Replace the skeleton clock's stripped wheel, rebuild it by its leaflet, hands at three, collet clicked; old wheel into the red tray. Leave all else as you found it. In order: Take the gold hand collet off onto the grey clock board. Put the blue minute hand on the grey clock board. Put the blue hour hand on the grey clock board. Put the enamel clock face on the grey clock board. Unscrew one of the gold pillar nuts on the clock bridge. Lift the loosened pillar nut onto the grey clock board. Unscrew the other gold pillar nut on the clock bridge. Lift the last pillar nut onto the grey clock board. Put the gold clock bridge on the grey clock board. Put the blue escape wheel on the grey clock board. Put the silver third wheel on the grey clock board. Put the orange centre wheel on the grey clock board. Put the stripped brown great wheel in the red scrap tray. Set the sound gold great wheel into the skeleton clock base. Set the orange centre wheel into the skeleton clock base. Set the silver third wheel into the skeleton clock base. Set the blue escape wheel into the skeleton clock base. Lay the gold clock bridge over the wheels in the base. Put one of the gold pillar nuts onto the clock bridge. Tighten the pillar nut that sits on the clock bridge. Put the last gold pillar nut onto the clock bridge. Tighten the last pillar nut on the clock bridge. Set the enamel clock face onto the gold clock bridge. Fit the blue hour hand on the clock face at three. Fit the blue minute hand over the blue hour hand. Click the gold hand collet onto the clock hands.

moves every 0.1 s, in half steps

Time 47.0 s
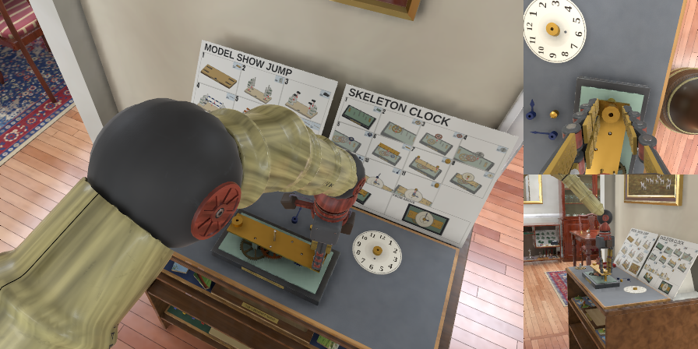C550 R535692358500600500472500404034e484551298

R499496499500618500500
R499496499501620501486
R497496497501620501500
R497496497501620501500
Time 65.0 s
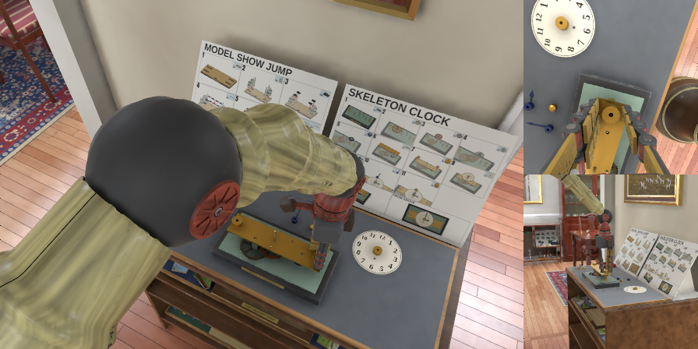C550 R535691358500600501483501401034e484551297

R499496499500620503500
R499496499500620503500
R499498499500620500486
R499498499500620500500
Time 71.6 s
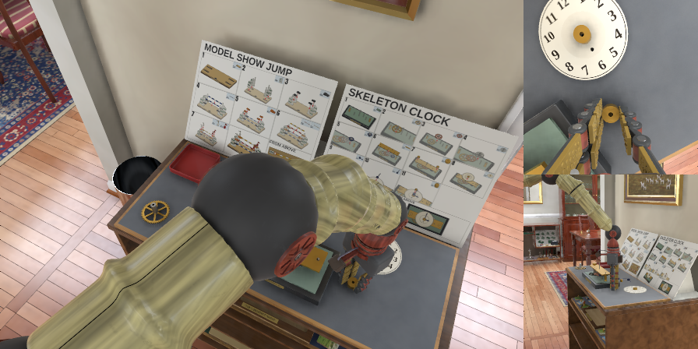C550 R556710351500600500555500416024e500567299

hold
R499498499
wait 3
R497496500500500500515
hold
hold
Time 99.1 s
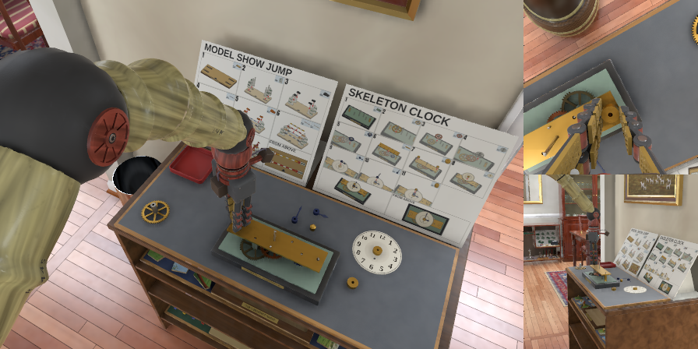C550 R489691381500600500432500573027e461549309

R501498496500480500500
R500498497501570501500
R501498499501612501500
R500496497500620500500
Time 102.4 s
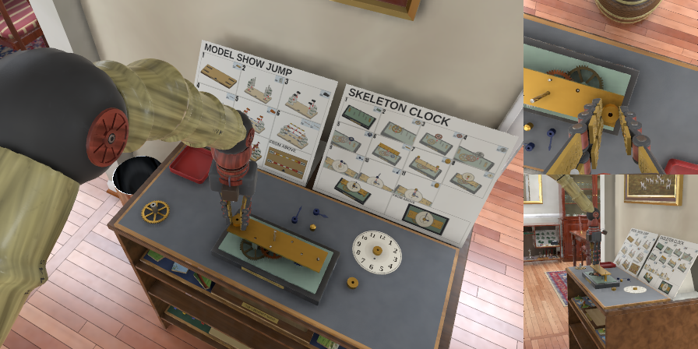C550 R489691381500600500401500514023e461549309

R501498499500402500500
R500498497501382499500
R500498497501380499500
R501498499499380499500
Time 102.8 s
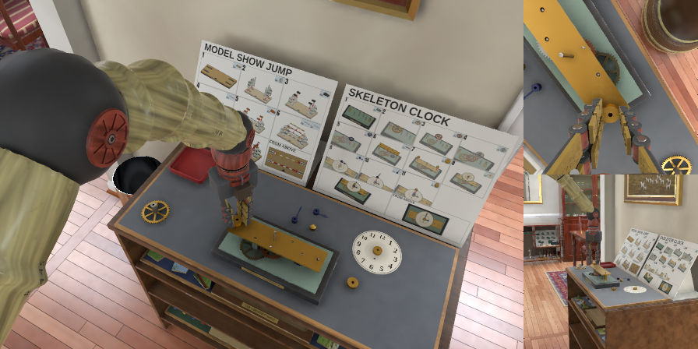C550 R489691380500600500421500438023e461549309

R500498497499382499500
R500498497501382499500
R500498497500380500500
R500498497500380500500
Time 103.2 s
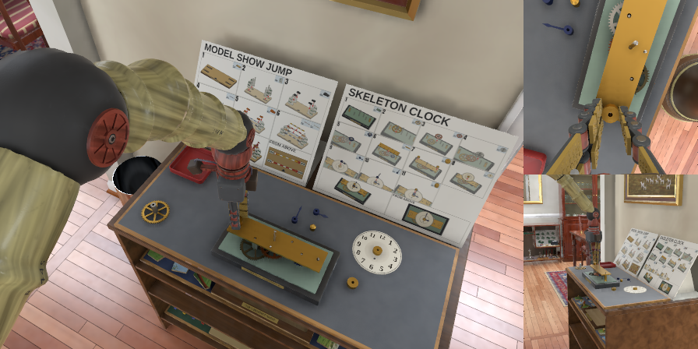C550 R490691381500600500498500400023e461549309

R499498499500382500500
R499498499499382499500
R499498499500380497500
R498496496500380500500
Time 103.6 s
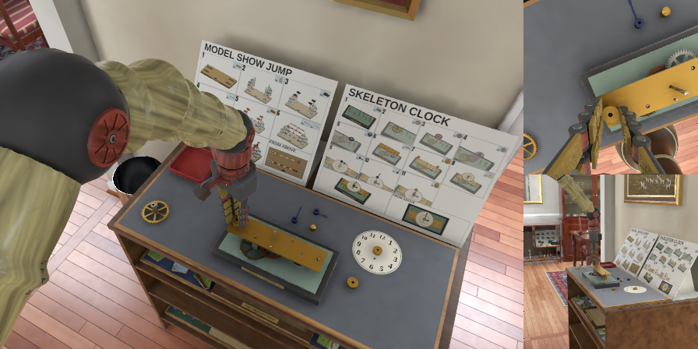C550 R490691381500600500577500436023e461549309

R498496496500380500500
R498496496499380499500
R498496496499380499500
R498496496499382499500
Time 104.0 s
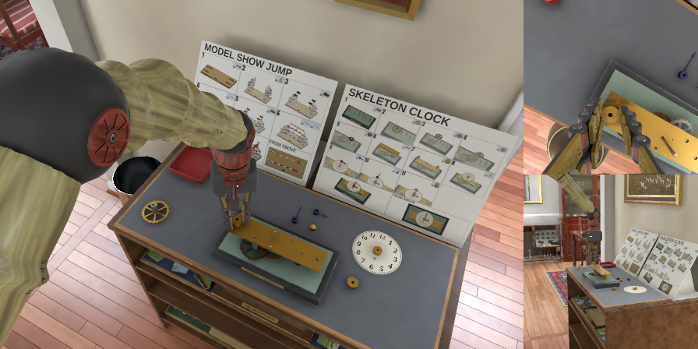C550 R490691381500600500598500520023e461549309

R498494496499382499500
R498494496500380497500
R500494497501380499500
R501494496500380500500
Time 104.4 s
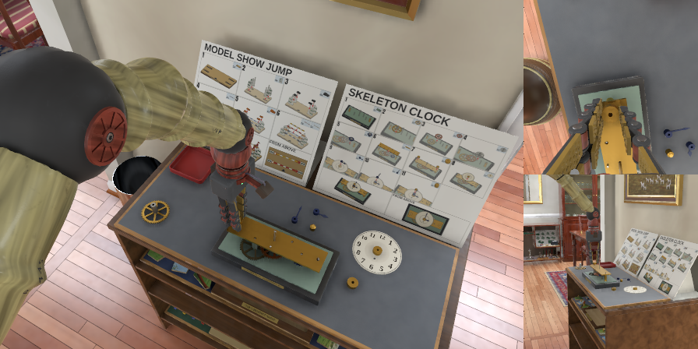C550 R489690381500600500546499589023e461548308

R501494496499388499500
R500494497499430499500
R501496499500476500500
hold
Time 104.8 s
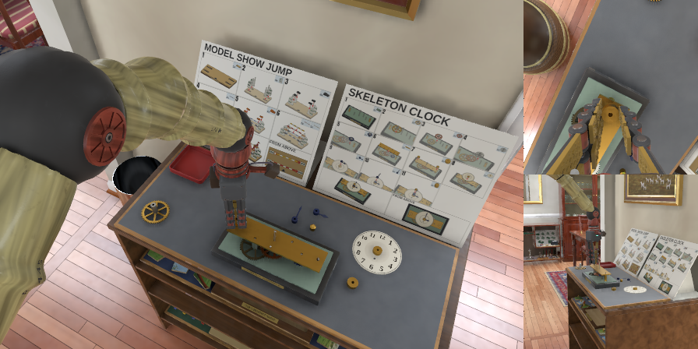C550 R489690381500600500494500600023e461548308

hold
R500486497500504500500
R499474499500514500500
R493468504500540500500
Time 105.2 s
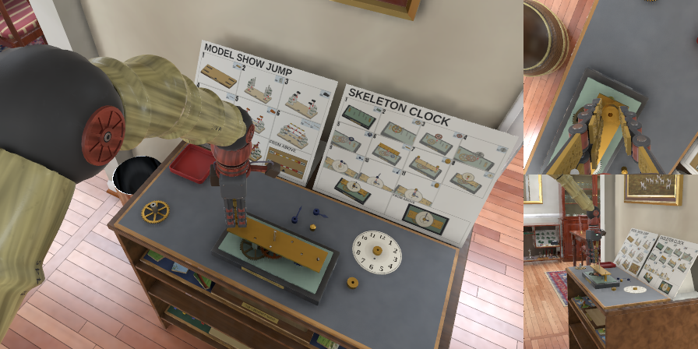C550 R489688381500600500499500600023e461547308

R486470515501564501500
R474488533501578501500
R463510545501584501500
R458530551500590500500
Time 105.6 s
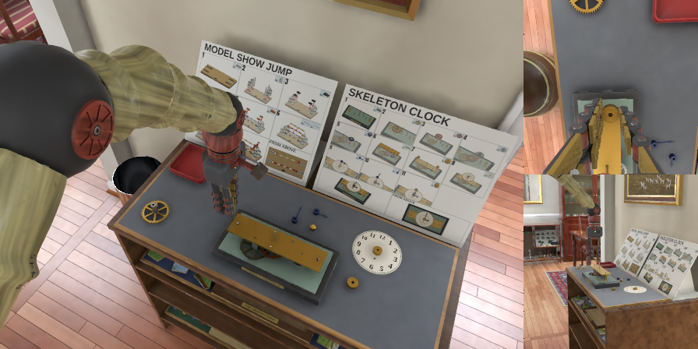C550 R485685386500600500544500590023e458549311

R459536552501594501500
R466544542501598501500
R473550532503598503500
R482556522504594501500
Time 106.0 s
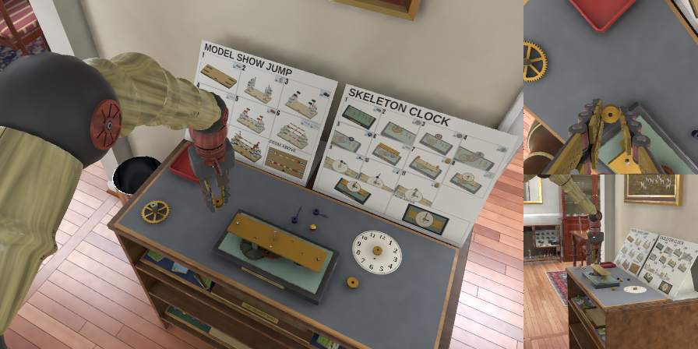C550 R476696397500600499595500531023e455558320

R490558513503586500500
R494550503501564501500
R499534499501540501500
R501520496501520501500
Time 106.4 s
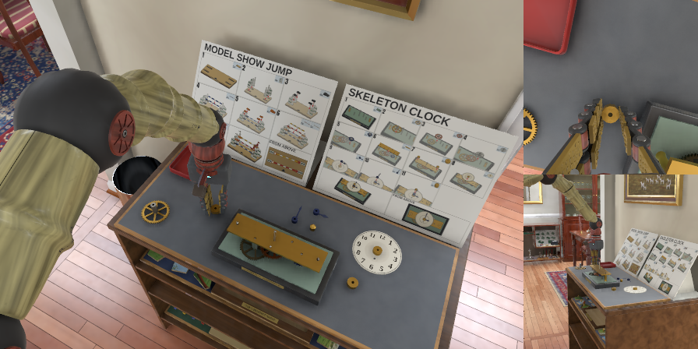C550 R474707400500600500599500485023e455565325

R501512496
hold
hold
hold
R501496499500500500516
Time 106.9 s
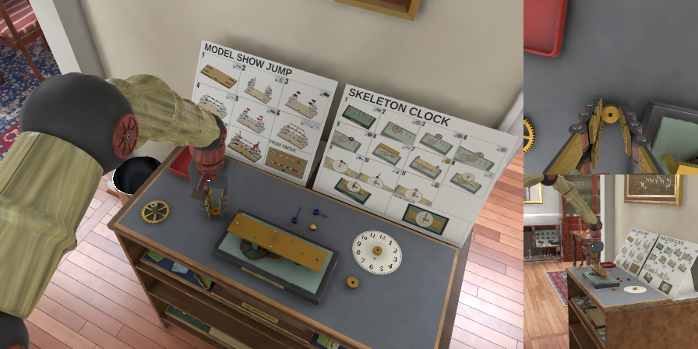C550 R475709399500600500598500480023e456567325

hold
hold
hold
hold
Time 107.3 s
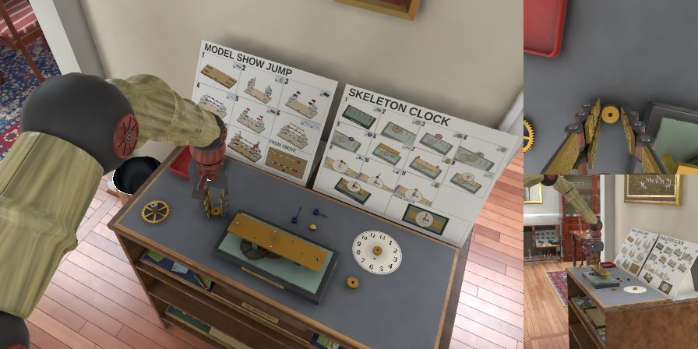C550 R475709400500600500598500479034e456567325

hold
hold
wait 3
R501486496
R501470496501504499529
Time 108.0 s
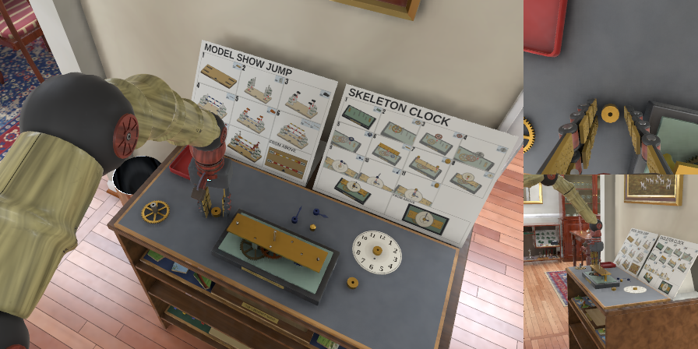C550 R475709399500600500598500480040e456566325

R501442496501524499500
R504422493500546500500
R521410481499568501500
R540412466500584503500
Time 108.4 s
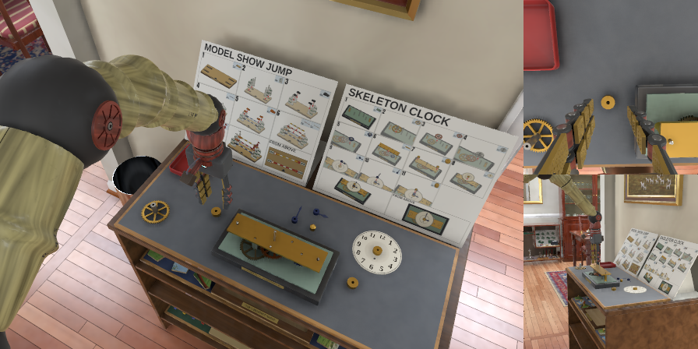C550 R476694398501600500587500450053e455557319

R559428451500586503500
R575450438499582501500
R581466431499578501500
R584472431499576501500
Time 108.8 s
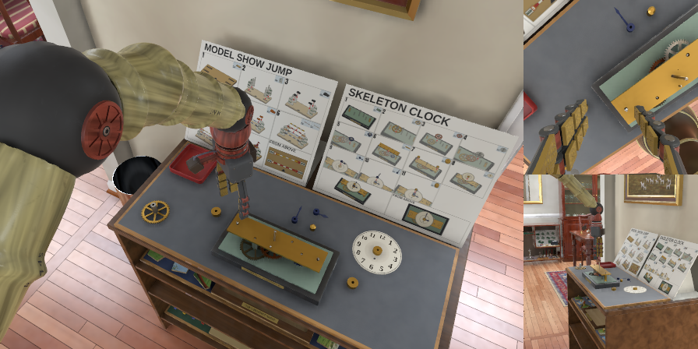C550 R491683386500600501541501409069e461547308

R584474431499574501500
R580478432499570499500
R569486441499564499500
R554500454499558499500
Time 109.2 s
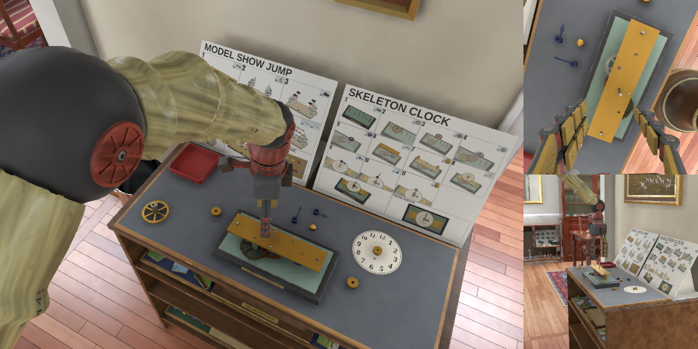C550 R508679373500600501489501401069e468543300

R533526471497554500500
R515546487500546500500
R504544496500530500500
R500528497499516499500
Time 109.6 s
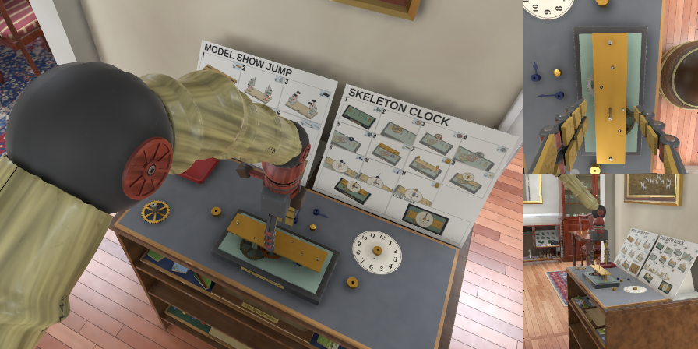C550 R513687369499600500457500410069e472547301

hold
R497500497
hold
hold
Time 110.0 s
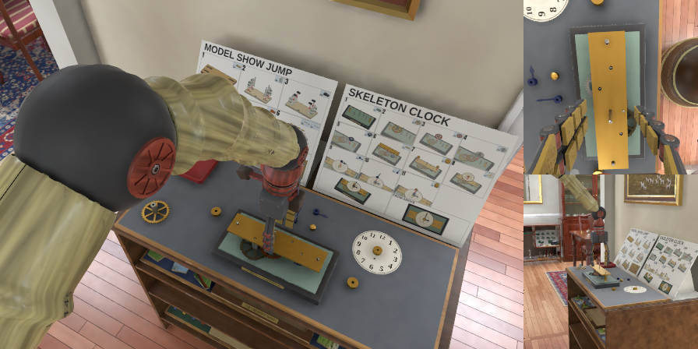C550 R512688369500600500454500411069e472548302

R500498497
hold
hold
R498498496
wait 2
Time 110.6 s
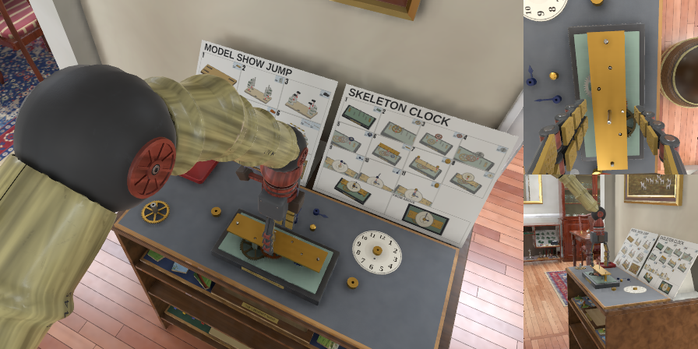C550 R512689369500600500455500411069e472548302

hold
R499502499
R499508499
R500516497
R500520497
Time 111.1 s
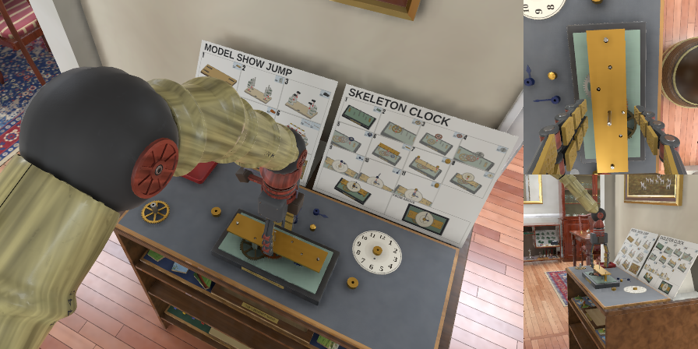C550 R512691369500600500455500411069e472549303

R500516497
R500508500503500500500
hold
hold
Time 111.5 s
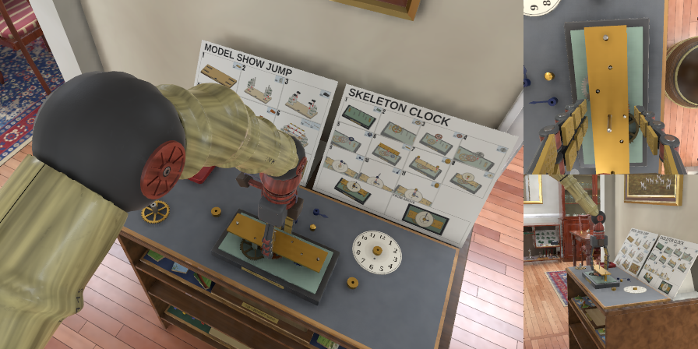C550 R512694369500600500455500411069e473550304

hold
R500496497500500500476
hold
hold
hold
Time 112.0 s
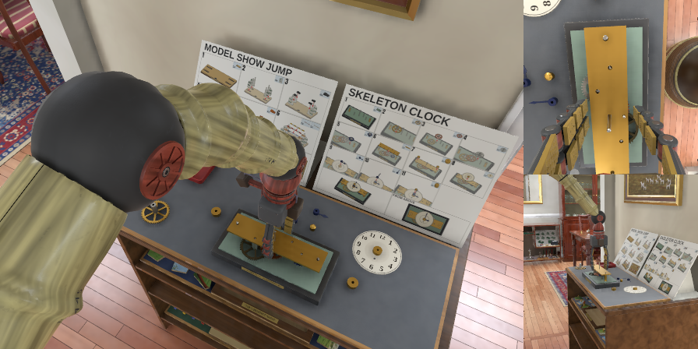C550 R512694369500600500455500411063e473550304

hold
hold
R498498496
hold
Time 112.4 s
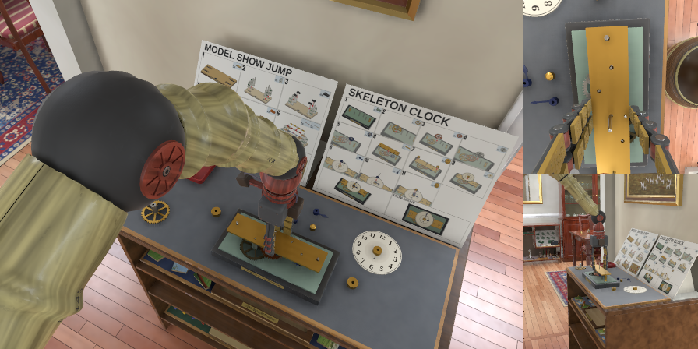C550 R512694369500600501455501411054e473550304

hold
hold
R498488496
R498476496
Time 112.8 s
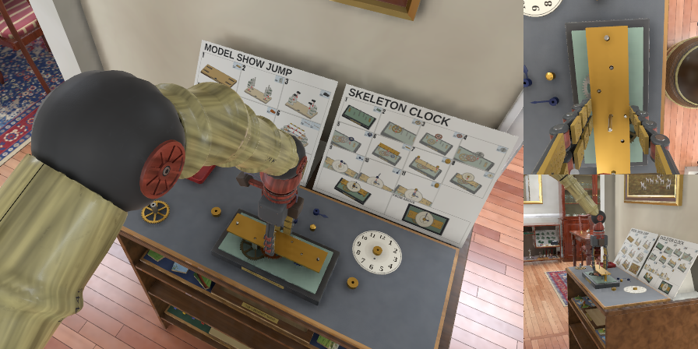C550 R512693369500600500455500411054e473550304

R498458496
R498446496
R498444496
R498442496
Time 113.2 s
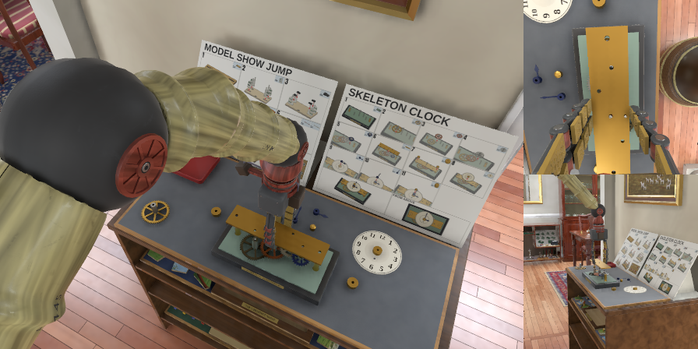C550 R512683369500600501454501411054e471545300

R497440500
R495444509
R490466531
R482496549
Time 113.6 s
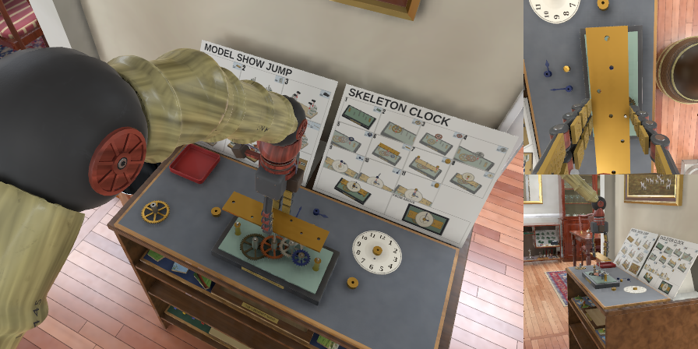C550 R510675373500600500454500411054e469542299

R474518569
R469526583
R464528587
R463528589
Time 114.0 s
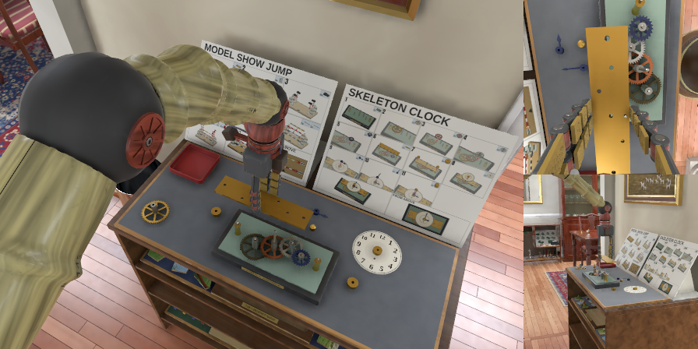C550 R503683391500600499454499411054e468551311

R463528589
R466534586
R468544580
R474558569
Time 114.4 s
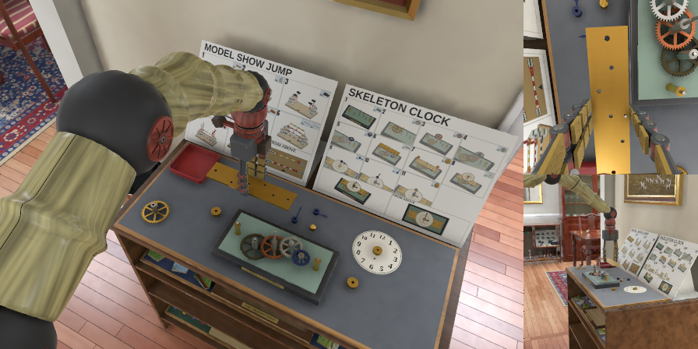C550 R496693410500600499455499411054e465565324

R482568549
R490570529
R495554511
R499534501
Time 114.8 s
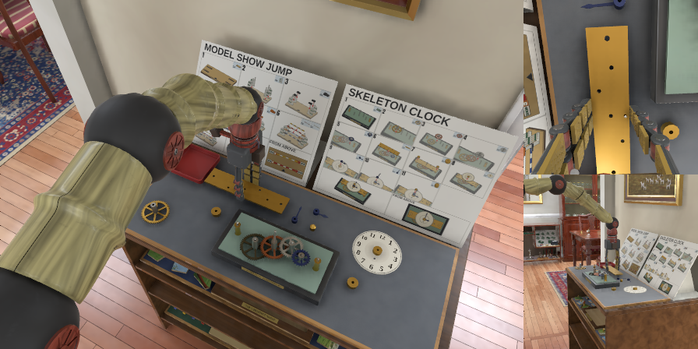C550 R494707416500600500455500411054e465578332

R503518497
R501510496
hold
hold
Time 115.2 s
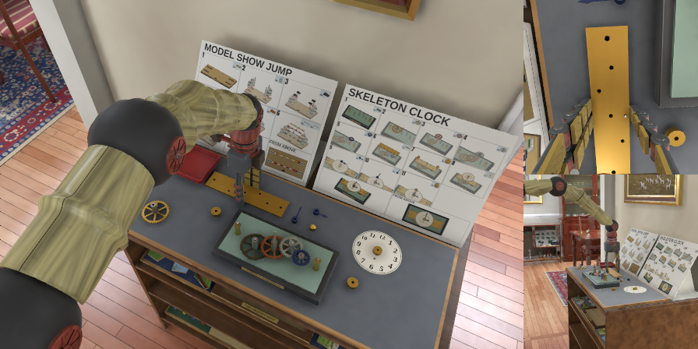C550 R494710416500600500455500411054e465581332

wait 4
R503492497
hold
hold
hold
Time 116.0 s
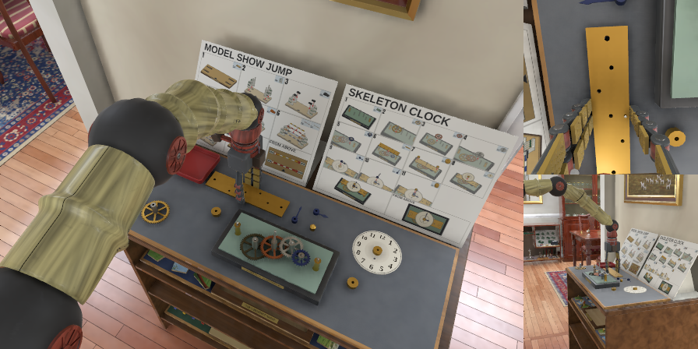C550 R494710416500600500455500411054e465581332

R500496497
R500502497500500500514
hold
hold
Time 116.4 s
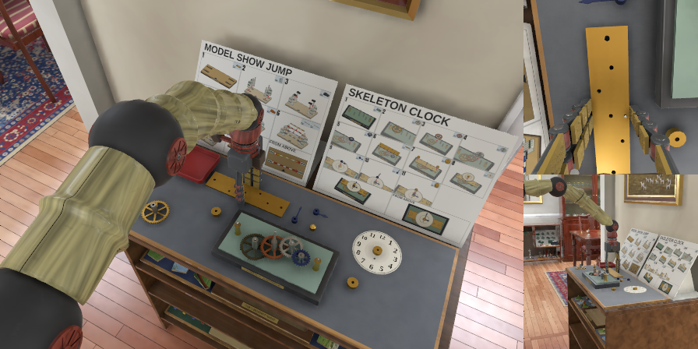C550 R494711416500600500455500411054e466581333

hold
hold
hold
hold
hold
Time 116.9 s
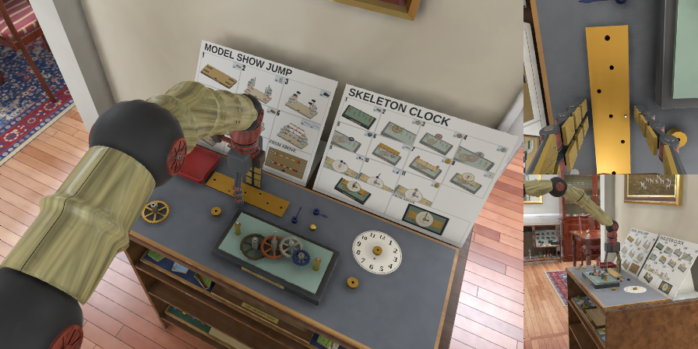C550 R494711416500600500455500411068e466581333

R500494497500500500460
R500486497
R501472496
R504448493
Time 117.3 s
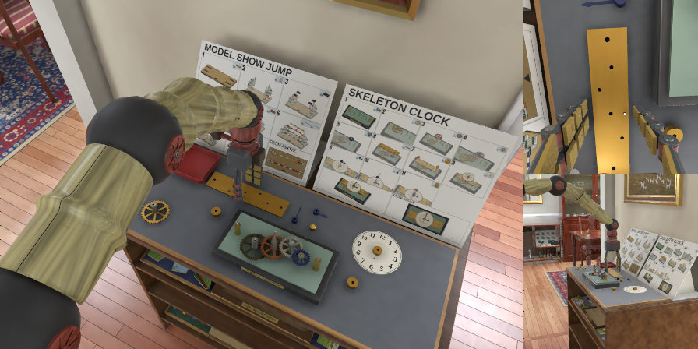C550 R494707416500600500455500411064e465580332

R507426487
R517414470
R528418447
R540436428
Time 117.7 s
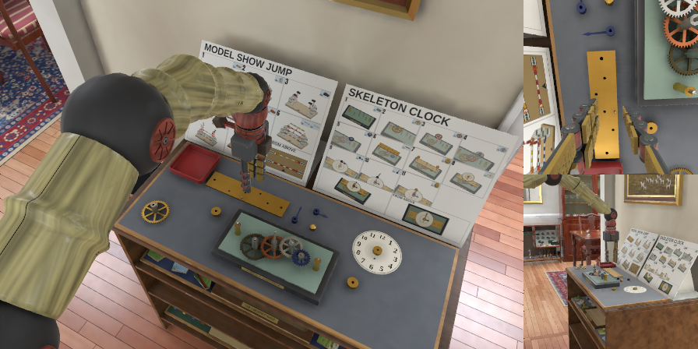C550 R497692410501600501455501411035e466566325

R548454416
R552466412
R554468411
R552470409
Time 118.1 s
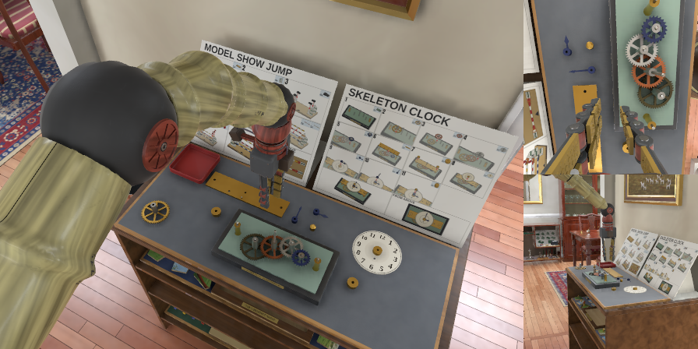C550 R509684390500600501455501411028e470554313

R552470409
R551472408
R552470409
R548474416
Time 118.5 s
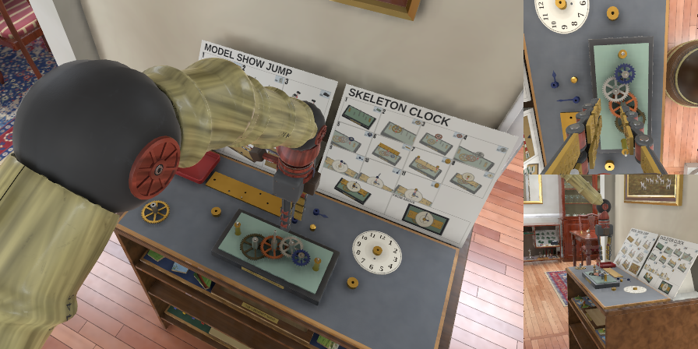C550 R520678371500600501454501411028e473546301

R543482425
R532504445
R519526465
R507548484
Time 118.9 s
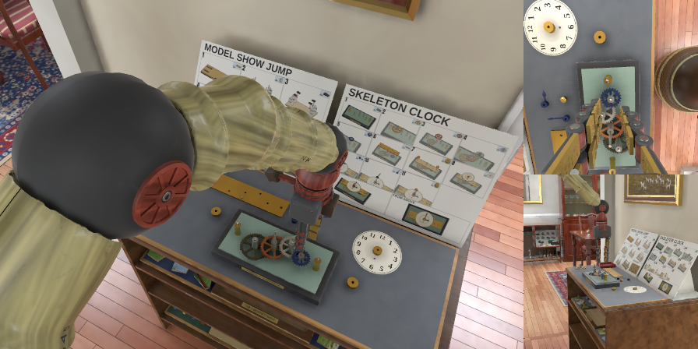C550 R526681360500600501455500411028e477544295

R500558494
R499548499
R499526499
R500510497
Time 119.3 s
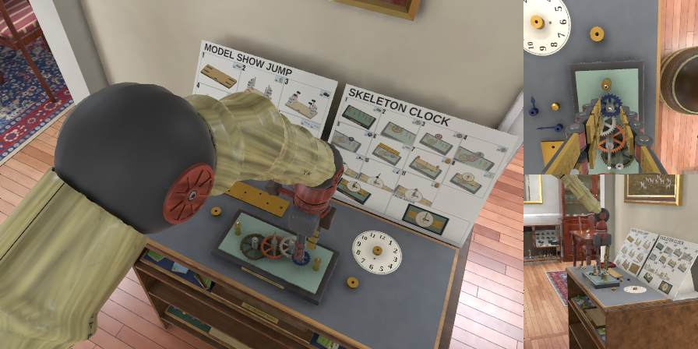C550 R526690360500600500455500411028e479549298

hold
hold
R499496499
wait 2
R497496500
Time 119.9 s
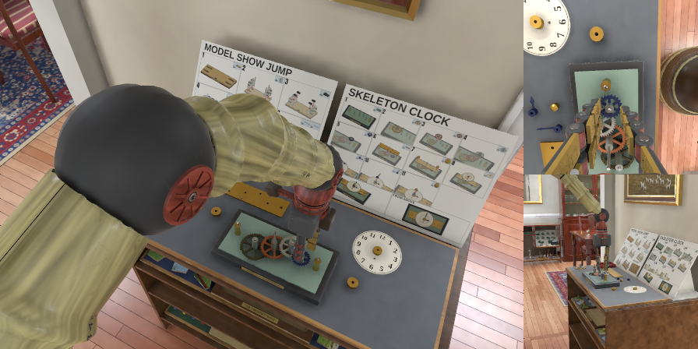C550 R526690360500600500455500411028e480549298

hold
hold
R499498499
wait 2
R499502499
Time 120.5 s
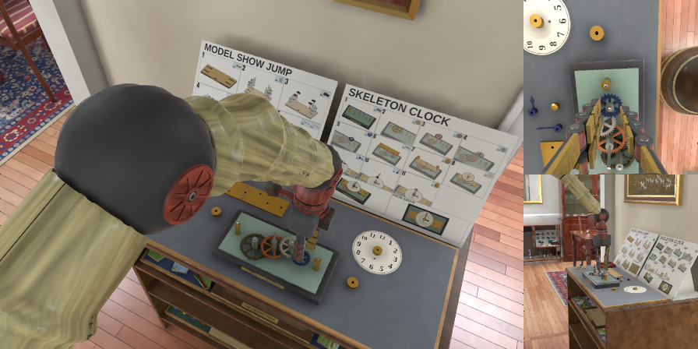C550 R526691361500600500455500411028e479549299

R499510499
R499520499
R500524500
R500518500
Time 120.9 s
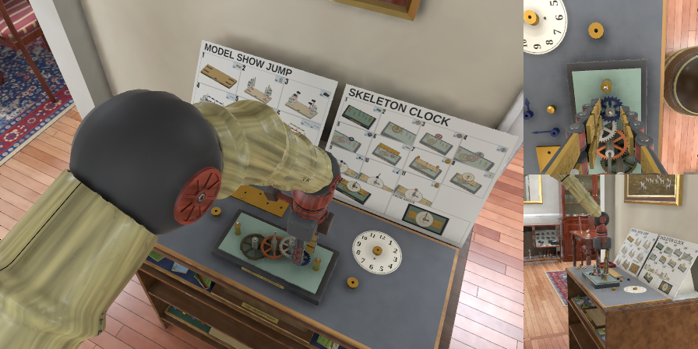C550 R526695361500600500455500411028e481552300

R499510499
hold
hold
hold
